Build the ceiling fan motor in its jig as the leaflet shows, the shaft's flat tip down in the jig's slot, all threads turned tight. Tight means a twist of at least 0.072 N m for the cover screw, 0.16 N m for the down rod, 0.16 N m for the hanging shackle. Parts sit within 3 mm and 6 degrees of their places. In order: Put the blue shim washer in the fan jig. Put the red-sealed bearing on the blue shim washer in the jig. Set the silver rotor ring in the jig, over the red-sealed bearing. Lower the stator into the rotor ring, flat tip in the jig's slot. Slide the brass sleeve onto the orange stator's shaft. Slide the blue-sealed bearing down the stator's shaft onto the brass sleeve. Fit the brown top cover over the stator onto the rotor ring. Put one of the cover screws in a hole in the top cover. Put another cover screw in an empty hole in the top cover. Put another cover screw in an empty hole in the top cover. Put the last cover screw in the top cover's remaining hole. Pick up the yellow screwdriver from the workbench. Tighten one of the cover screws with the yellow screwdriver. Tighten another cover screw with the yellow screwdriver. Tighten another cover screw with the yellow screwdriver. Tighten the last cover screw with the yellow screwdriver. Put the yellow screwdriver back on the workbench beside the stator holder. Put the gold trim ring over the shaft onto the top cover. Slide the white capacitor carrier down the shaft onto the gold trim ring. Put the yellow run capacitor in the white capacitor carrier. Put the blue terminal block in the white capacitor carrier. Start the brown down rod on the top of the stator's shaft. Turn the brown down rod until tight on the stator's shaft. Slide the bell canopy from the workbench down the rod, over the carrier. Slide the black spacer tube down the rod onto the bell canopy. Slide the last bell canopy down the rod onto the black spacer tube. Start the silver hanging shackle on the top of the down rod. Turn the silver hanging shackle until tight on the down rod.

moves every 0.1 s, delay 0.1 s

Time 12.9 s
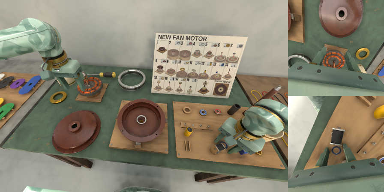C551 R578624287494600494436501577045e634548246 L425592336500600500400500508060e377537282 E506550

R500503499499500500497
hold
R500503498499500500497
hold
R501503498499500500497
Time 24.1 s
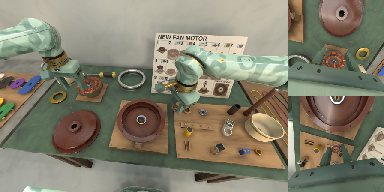C551 R526603317500600500458500591030e592543294 L425592336500600500400500508060e377537282 E506550

R448505491
R448507491
R452508492
R466507494
R483504497
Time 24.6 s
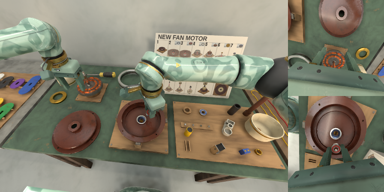C551 R500605312501600500458501591030e570546300 L425592336500600500400500508060e377537282 E506550

hold
hold
hold
hold
R496512498
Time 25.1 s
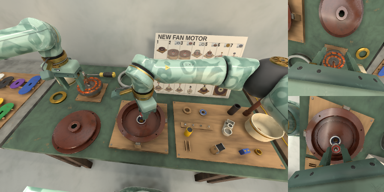C551 R498606312500600500458500591030e569546301 L425592336500600500400500508060e377537282 E506550

R493522496
R493524496
R497518498
R499511499
hold
